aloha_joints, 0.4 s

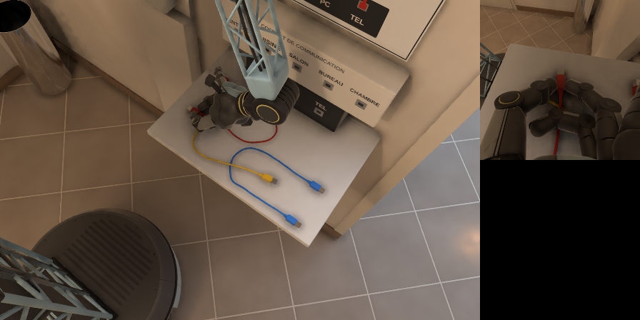R joints 15 84 -20 88 -116 -69 91, 552 -129 900, -15 72 -68, 99 16 -4, 11, tips 0 -17 175, 30 126 156, 0 17 176, -30 -25 120. Torso joints 859. Camera 163 -539 1780, 35 24 -91, 60 -80 2
[0.270, 1.469, -0.357, 1.541, -2.026, -1.206, 1.580, 0.07, 0.000, -0.017, 0.175, 0.030, 0.126, 0.156, 0.000, 0.017, 0.176, -0.030, -0.025, 0.120, 0.859]

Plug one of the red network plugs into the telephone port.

[0.260, 1.412, -0.369, 1.606, -2.027, -1.206, 1.558, 0.00, 0.000, -0.014, 0.175, 0.030, 0.128, 0.154, 0.000, 0.011, 0.174, -0.030, -0.026, 0.120, 0.859]
